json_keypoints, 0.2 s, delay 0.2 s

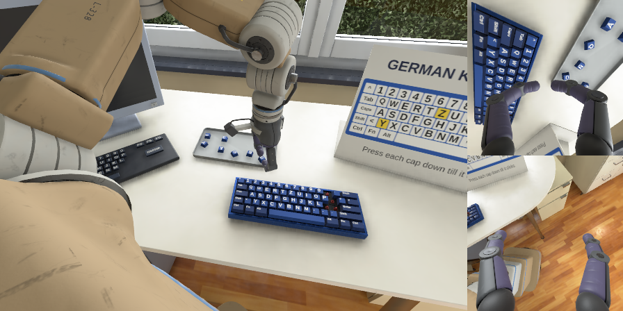R 316 -384 280, 60 13 -79, 8 -99 -11, 126, tips 0 -74 146, 0 74 147. L 396 284 67, 7 3 -100, 48 88 6, 16, tips 0 17 130, 0 -16 131. Base. Head 46 46. Camera 81 57 479, 48 50 -72, 72 -69 0
{"right": {"points": [244.6, -400.0, 374.4, 311.0, -311.5, 287.7, 322.0, -456.3, 271.5], "thumb": [0.0, -74.4, 146.1], "index": [0.0, 73.6, 146.7]}, "left": {"points": [387.2, 281.2, 186.3, 404.6, 300.0, 67.7, 387.4, 268.4, 65.6], "thumb": [0.0, 16.9, 130.1], "index": [0.0, -15.8, 130.9]}, "base": [0.0, 0.0, 0.000], "head": [0.808, 0.802]}

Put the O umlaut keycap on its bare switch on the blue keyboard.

{"right": {"points": [244.4, -399.9, 374.3, 310.9, -311.5, 287.7, 321.9, -456.3, 271.6]}, "left": {"points": [388.2, 317.5, 185.1, 413.2, 341.6, 68.8, 382.7, 322.2, 64.0], "thumb": [0.0, 17.3, 130.2], "index": [0.0, -16.0, 131.0]}, "base": [0.1, -0.1, 0.000]}
